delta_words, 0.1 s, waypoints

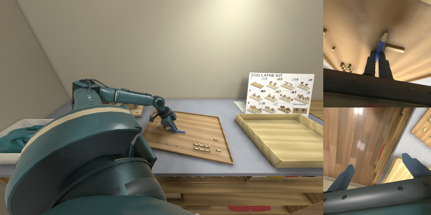R 430 158 75, 0 100 0, -54 0 84, 110. L 81 470 453, 49 87 -9, 19 0 98, 9. Base. Head 57 34. Camera 492, 0 57 83, 100 0 0

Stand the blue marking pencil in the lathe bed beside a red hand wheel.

R right 1 up 1 L up 30 tipaway 0 close 9 B500500501 E498499
